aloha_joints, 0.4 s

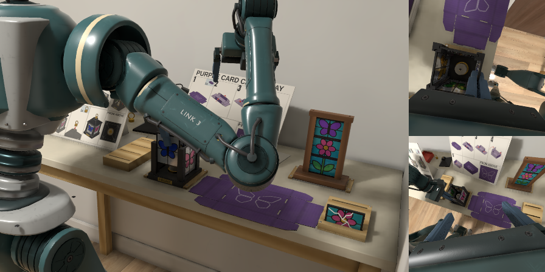R joints -8 62 58 132 -80 104 1, 318 -373 1166, 56 31 -77, 48 -87 -1, 110. L joints 85 2 -99 91 -96 63 0, 380 -137 932, 0 -31 -95, -100 0 0, 3. Torso joints 438. Base. Camera -538 -705 1352, 84 41 -35, 46 -89 5
[1.475, 0.042, -1.730, 1.593, -1.670, 1.100, -0.003, 0.03, -0.144, 1.082, 1.014, 2.312, -1.402, 1.814, 0.024, 1.00, 0.438, 0.000, 0.000, 0.000]

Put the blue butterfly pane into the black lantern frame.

[1.415, 0.032, -1.777, 1.556, -1.724, 1.048, -0.013, 0.00, -0.144, 1.082, 1.014, 2.312, -1.402, 1.814, 0.024, 1.00, 0.438, 0.000, 0.000, 0.000]
